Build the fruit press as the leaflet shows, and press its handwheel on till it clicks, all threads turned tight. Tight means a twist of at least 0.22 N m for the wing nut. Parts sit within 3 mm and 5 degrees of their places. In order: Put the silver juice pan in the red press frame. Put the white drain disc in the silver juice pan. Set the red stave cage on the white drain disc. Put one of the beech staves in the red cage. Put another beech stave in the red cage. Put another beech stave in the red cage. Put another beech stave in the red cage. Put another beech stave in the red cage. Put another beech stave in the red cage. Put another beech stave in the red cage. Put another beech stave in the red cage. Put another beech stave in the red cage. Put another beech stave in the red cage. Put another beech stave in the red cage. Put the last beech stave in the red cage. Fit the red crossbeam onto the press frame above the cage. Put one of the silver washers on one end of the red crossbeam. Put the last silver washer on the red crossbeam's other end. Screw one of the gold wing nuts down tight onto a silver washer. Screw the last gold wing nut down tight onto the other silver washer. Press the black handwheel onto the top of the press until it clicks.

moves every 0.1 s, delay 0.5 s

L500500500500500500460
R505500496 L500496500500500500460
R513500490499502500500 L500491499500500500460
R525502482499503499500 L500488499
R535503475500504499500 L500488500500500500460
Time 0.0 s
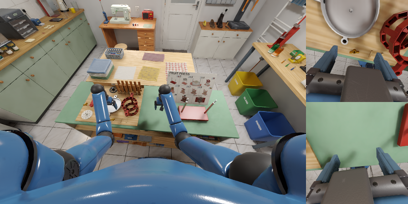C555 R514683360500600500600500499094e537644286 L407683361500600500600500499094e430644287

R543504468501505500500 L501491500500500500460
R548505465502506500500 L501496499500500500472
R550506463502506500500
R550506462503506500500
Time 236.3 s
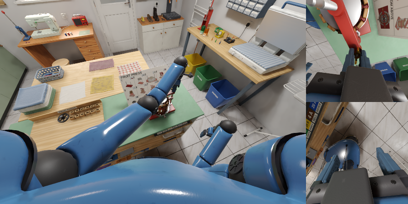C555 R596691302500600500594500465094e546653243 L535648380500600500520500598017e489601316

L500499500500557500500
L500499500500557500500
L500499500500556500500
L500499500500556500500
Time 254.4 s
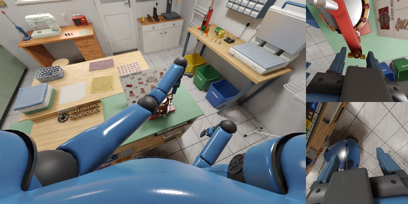C555 R596691302500600500594500465094e546653243 L535649380500600500513500599053e489602316

L500499500
L500500500500500500460
L500500500500500500490
L500500500500513500490
L500500499500536500490
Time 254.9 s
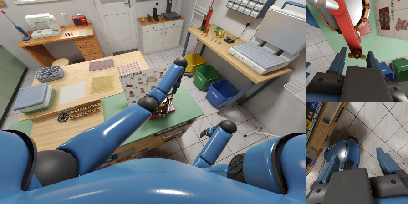C555 R596691302500600500594500465094e546653243 L535649380500600500513500599050e489602316

L500500499500551500500
L500500499500556500500
L500500499500556500500
L500500499500556500500
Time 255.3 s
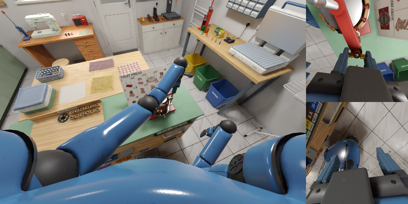C555 R596691302500600500594500465094e546653243 L535649380500600500521500598041e489602316

L500500499500548500500
L500500499500533500500
L500500499500523500500
L500500499500519500500
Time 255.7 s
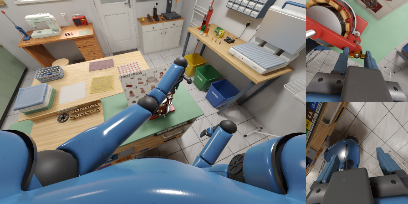C555 R596691302500600500594500465094e546653243 L535649380500600500585500553041e489602315

L500500499500519500500
L500500499500519500500
L500500499500527500500
L500500499500542500500
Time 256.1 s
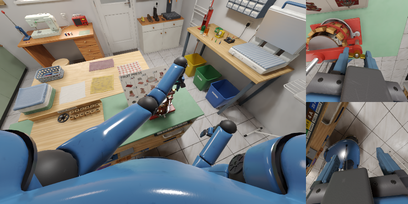C555 R596691302500600500594500465094e546653243 L535649380500600500600500500041e489602315

L500500499500553500500
L500500499500556500500
L500500499500548500500
L500500499500533500500
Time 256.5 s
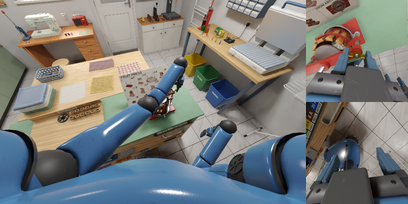C555 R596691302500600500594500465094e546653243 L535649380500600500594500467041e489602315

L500500499500522500500
L500500499500519500500
L500500499500519500500
L500500499500519500500
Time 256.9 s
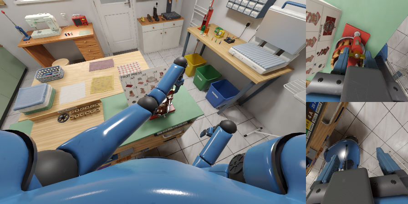C555 R596691302500600500594500465094e546653243 L535649380500600500544500410041e489602315

L500500499500527500500
L499500499500542500500
L499500499500544500500
L500500499500532500500
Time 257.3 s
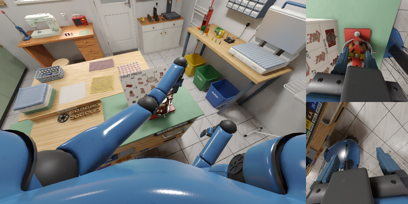C555 R596691302500600500594500465094e546653243 L535649380500600500514500401041e489602315

L500500500500523500500
L500500500500519500500
L500500500500518500500
L500500500500519500500
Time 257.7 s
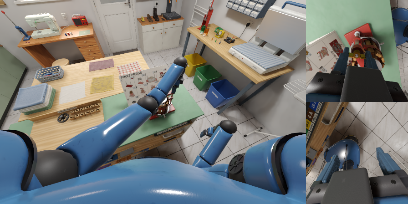C555 R596691302500600500594500465094e546653243 L535649380500600500462500408041e489602315

L500500499500527500500
L500500499500542500500
L500500500500553500500
L500500500500556500500
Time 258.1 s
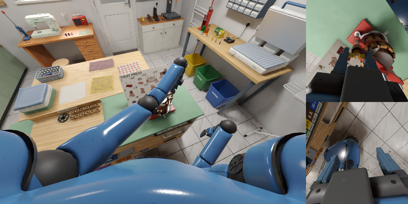C555 R596691302500600500594500465094e546653243 L535649380500600500435500424041e489601316

L500500500500544500512
L500500500500521500500
hold
hold
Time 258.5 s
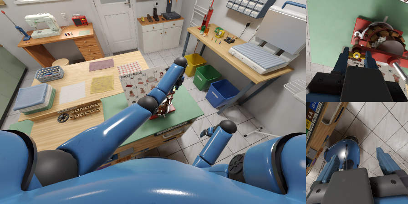C555 R596691302500600500594500465094e546653243 L535649380500600500404500474041e489602316

hold
hold
L499499500500489500500
L499499499500468500500
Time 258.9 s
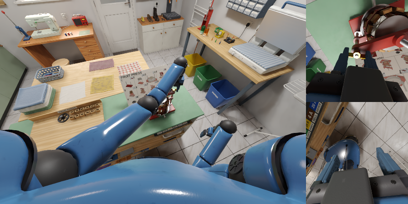C555 R596691302500600500594500465094e546653243 L535649380500600500401500513046e489602316

L500500499500453500500
L500500500500449500500
L500500500500448500500
L500500500500448500500
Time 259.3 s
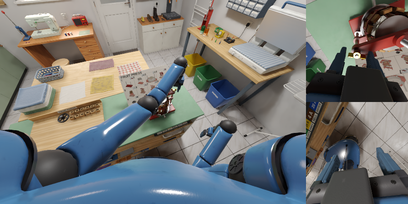C555 R596691302500600500594500465094e546653243 L535649380500600500401500511053e489601316

L500500500500448500500
L500499500500448500500
L500499500500448500500
L500500499500448500500
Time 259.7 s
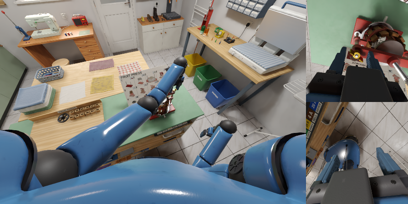C555 R596691302500600500594500465094e546653243 L535649380500600500422500437053e489602316

L500500499500449500500
L500500500500449500500
L500499500500448500500
L499499500500448500500
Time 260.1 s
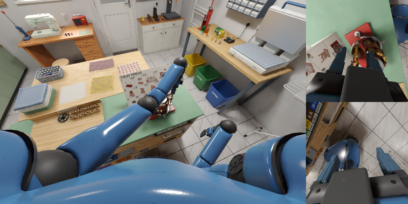C555 R596691302500600500594500465094e546653243 L535649380500600500490500401053e489602316

L499500500500448500500
L500500500500448500500
L500500500500460500500
L500500499500481500500
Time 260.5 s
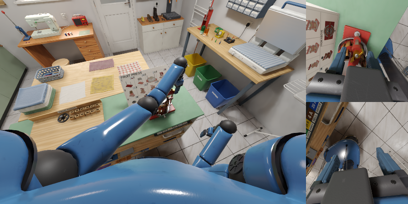C555 R596691302500600500594500465094e546653243 L535649380500600500563500422053e489602315

hold
hold
L500499500
L500499500500500500460
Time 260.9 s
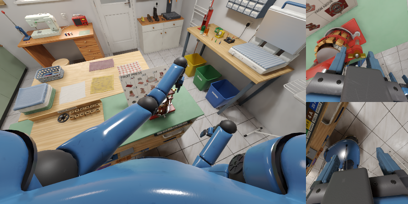C555 R596691302500600500594500465094e546653243 L535649380500600500599500483053e489602316

L500500500500500500460
L500500500500500500460
hold
L500499500500500500460
L500500500500500500490
L500499500500510499490
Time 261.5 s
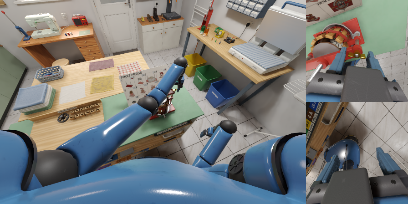C555 R596691302500600500594500465094e546653243 L535649380500600500599500487053e489602315

L500499500500526499490
L500499500500538500500
L500499500500541500500
L500499500500541500500
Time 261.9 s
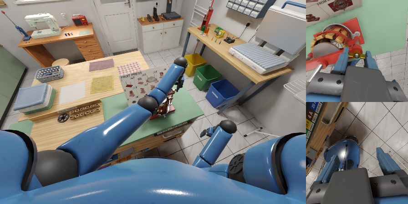C555 R596691302500600500594500465094e546653243 L535649380500600500599500487041e489602315

L500500500500542500500
L500499500500540500500
L500499500500535500500
L500499500500529500500
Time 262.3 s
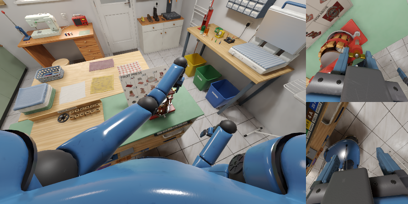C555 R596691302500600500594500465094e546653243 L535649380500600500581500442041e489602315

L500499500500524500500
L500499500500518500500
L500499500500512500500
L500499500500508500500
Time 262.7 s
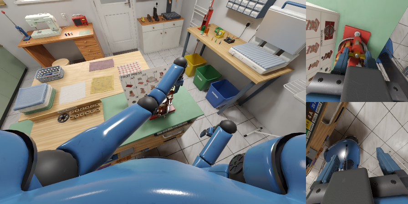C555 R596691302500600500594500465094e546653243 L535649380500600500536500407041e489602315

hold
hold
hold
hold
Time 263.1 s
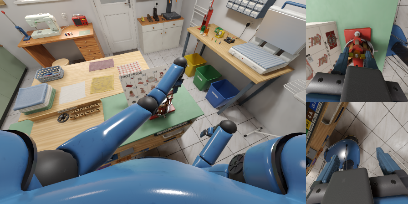C555 R596691302500600500594500465094e546653243 L535649380500600500510500401041e489602315

hold
L500499500500502500513
hold
hold
L500499500500501500500
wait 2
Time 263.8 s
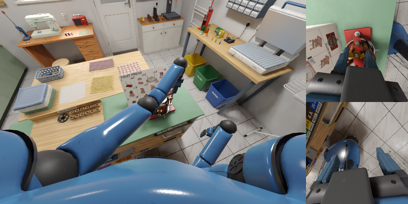C555 R596691302500600500594500465094e546653243 L535649380500600500507500400041e489602316

L500495499
L500486499
L496480501500499500500
L490481503501497499500
L480488506501493499500
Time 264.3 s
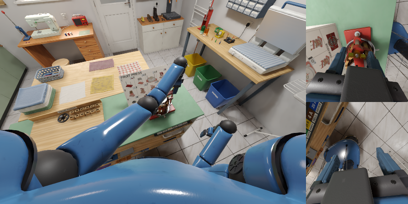C555 R596691302500600500594500465094e546653243 L535649380500600500507500400054e489602316

L468496510501489500500
L455505514500486501500
L446512517499484501500
L441516516499483501500
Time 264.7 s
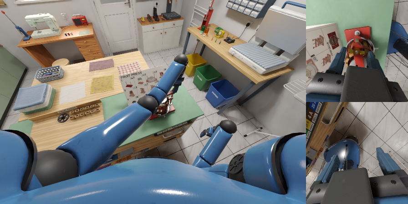C555 R596691302500600500594500465094e546653243 L534643381500600500508500400054e488602316

L439518513498482501500
L439519510498481501500
L439518507499481501500
L439518503500480501500
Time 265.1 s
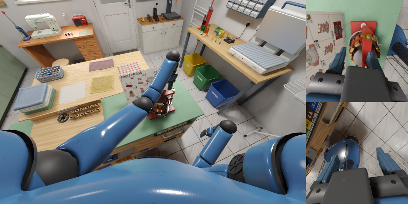C555 R596691302500600500594500465094e546653243 L518643386500600501525501403054e478608318

L438517500502479500500
L438515496504478500500
L438513492506478501500
L438511488506478502500
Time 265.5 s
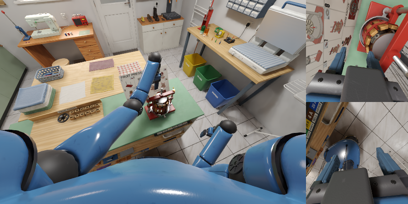C555 R596691302500600500594500465094e546653243 L491651391499600499551499414054e464615319

L438511484505477502500
L440514483501478501500
L441519484497480500500
L442522483494482499500
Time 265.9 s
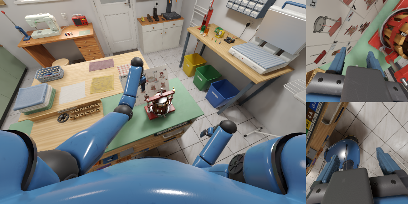C555 R596691302500600500594500465094e546653243 L464658390499600503576502435054e451626313

L444524479493483497500
L447523474495483497500
L449520468497483498500
L451517463499483498500
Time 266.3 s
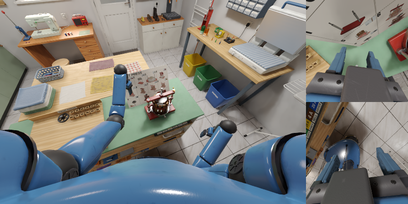C555 R596691302500600500594500465094e546653244 L437664384496600506593506464054e439634305

L452515460500482499500
L454514458500481500500
L456512456499481500500
L457511454499480500500
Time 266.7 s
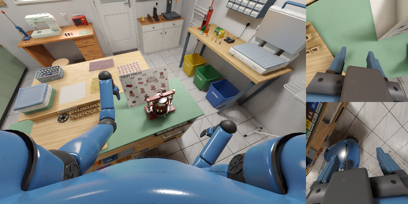C556 R596691302500600500594500465094e546653243 L413674374500600497599500490054e429637299

L457510453500479501500
L458509452500478501500
L459509451500478501500
L462508453500479502500
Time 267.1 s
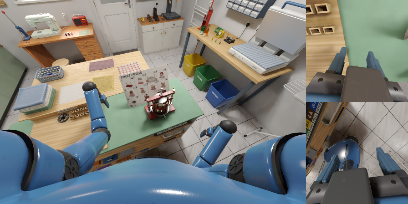C555 R596691302500600500594500465094e546653244 L394680359502600497599498514054e424642290

L466507457501480502500
L473505466501484502500
L482504477500489502500
L490502487500494501500
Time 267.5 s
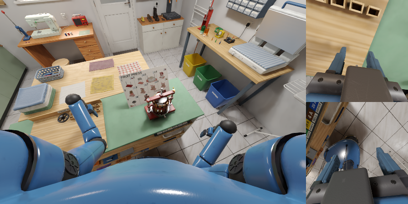C555 R596691302500600500594500465094e546653243 L373685335503600498587498549054e419647275

L496501495
hold
hold
hold
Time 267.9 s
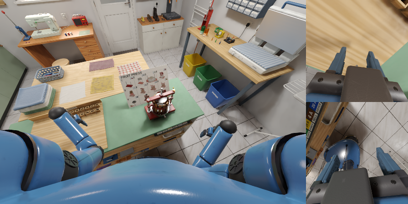C555 R596691302500600500594500465094e546653244 L359688318501600500571499570054e418648268

B499502500
B497507500
B494515500
B491523500
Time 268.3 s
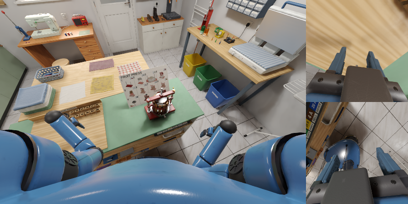C555 R596691302500600500594500465094e546653243 L358688316501600501569499573054e418648267

B488530500
B486535500
B484539500
B483541500
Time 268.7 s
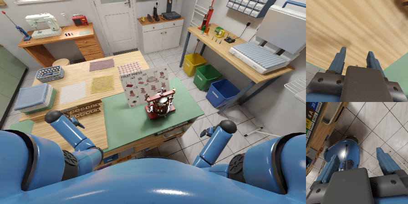C556 R595691302499600500594500465094e544653243 L357688316500600500569500572054e417648267

B482542500
B483542500
B484541500
B485538500
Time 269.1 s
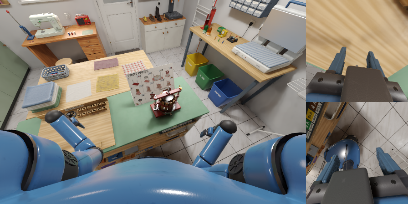C555 R596691302500600500594500465094e546653243 L358688316500600500569499572054e418648267

B486533500
B489527500
B492520500
B495513500
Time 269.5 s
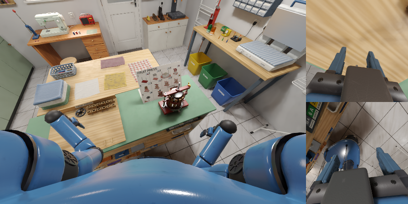C555 R596691302500600500594500465094e546653244 L358688316500600501569499572054e418648268

B497505500
hold
hold
hold
